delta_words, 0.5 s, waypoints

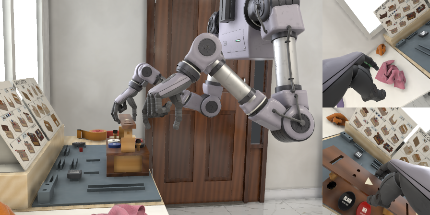R -148 221 1402, 13 99 3, -97 14 -18, 48, tips 16 13 125, 23 76 125, 5 76 125, -12 43 56, -28 40 51. L 5 144 841, 0 100 0, 99 0 16, 38, tips 15 -10 124, 24 -82 125, 5 -44 74, -11 -40 66, -27 -38 59. Base. Camera 438, 0 12 99, 100 -2 0

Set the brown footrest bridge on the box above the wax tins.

R down 7 close 14t504537491i498481496m500480494r500500500l500500500 L open 1t499500500i500500500m500500500r500500499l500500500
